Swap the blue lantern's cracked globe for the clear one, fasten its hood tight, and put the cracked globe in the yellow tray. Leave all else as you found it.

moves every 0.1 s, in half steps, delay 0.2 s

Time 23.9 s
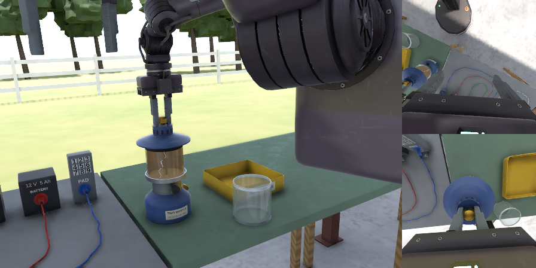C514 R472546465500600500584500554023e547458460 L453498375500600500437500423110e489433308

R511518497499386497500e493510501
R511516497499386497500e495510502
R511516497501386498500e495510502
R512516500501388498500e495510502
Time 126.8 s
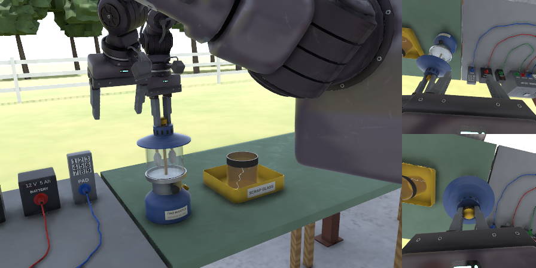C514 R472546465500600500429500430023e546465464 L454530419476588542413500450078e456465318

R503508499500542500500e496500495
R503508499500530500500e496500495
hold
hold
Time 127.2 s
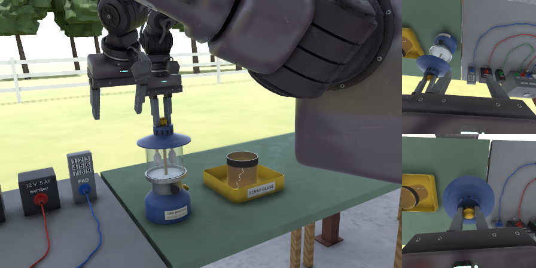C514 R472546465500600500419500441023e546464464 L454530419476588542413500450078e456465318

hold
R504508500500502500522
hold
hold
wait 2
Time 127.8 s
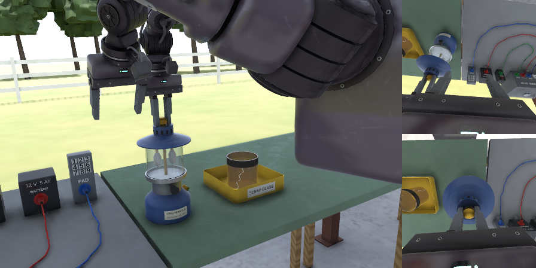C514 R472546465500600500417500445023e546464464 L454530419476588542413500450078e456465318

hold
R510504503
R510496503
R510482503
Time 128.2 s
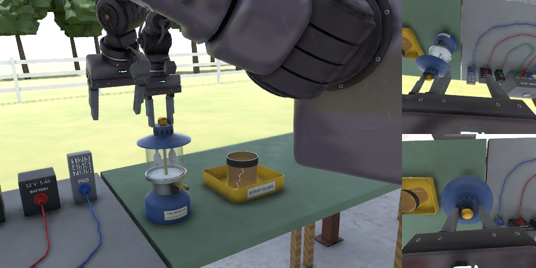C514 R471546464500600500416500445044e546464464 L453530419476588542413501450078e456465318

R509462500
R518452501500496500535e512472491
R533450507500492500500e528460495
R555458512500486500500e546462512
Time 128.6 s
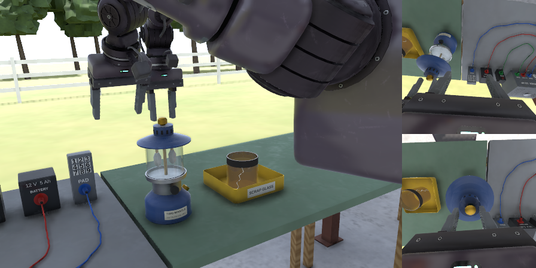C514 R472543465500600500416500446045e547462463 L454530419476588541413500450078e457465318

R574466519500482500500e562470528
R585474525500480500500e571478533
R589476525500478500500e576480529
R585478520500480500500e573472513
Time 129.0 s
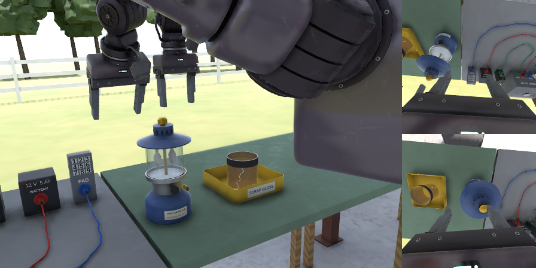C514 R485533468499600500423500436080e558453467 L454530419476588542413501450078e457465318

R575480517500482500500e565474507
R559484513498486499500e547486506
R539490508499490497500
R520496505501494498500
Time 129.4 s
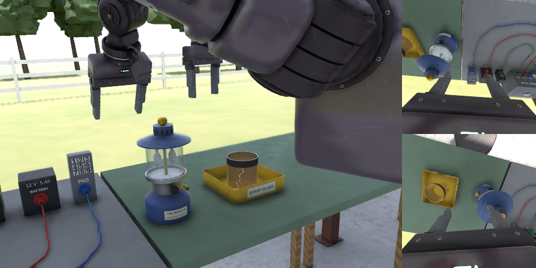C514 R502528473499600500433499425080e576448471 L454530419476588542413500450078e457465318

R509498500
hold
hold
hold
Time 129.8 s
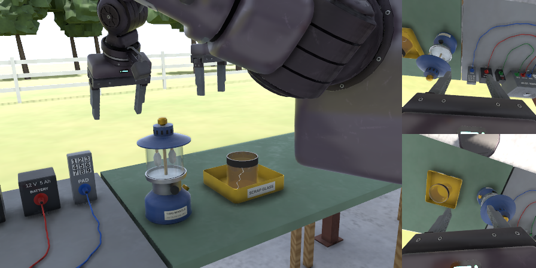C514 R506528474500600500436500423080e581447472 L454530419476588541413500450078e456465318

hold
hold
R501500498
R499500497
hold
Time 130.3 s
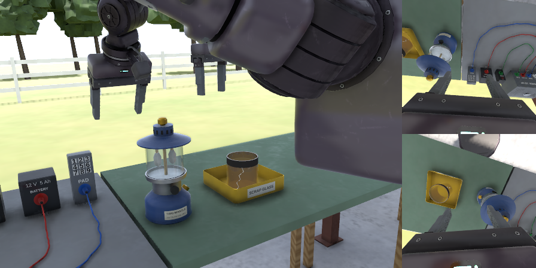C514 R506528473500600500436500423080e581447472 L454530419476588542413500450078e456465318

hold
hold
hold
hold
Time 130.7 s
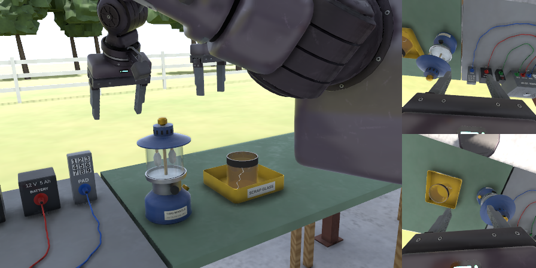C514 R505528473500600500436500423080e581447472 L454530419476588542413500450078e456465318

hold
hold
R503498499
hold
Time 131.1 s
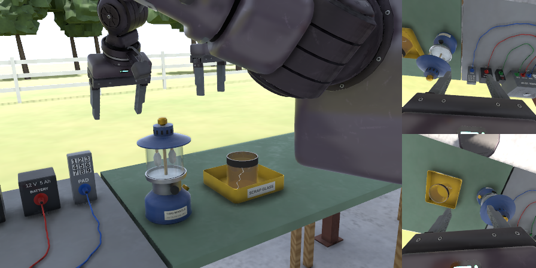C514 R506528473500600500436500423080e581447472 L454530419476588542413500450078e456465318

hold
hold
hold
hold
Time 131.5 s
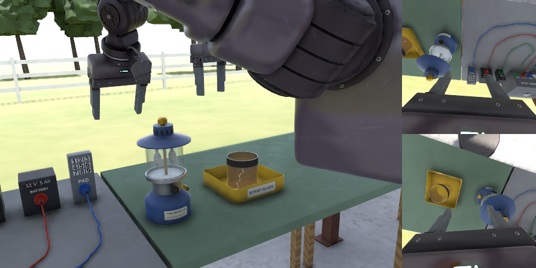C514 R506528473500600500436500423080e581447472 L454530419476588542413500450078e456465318

done
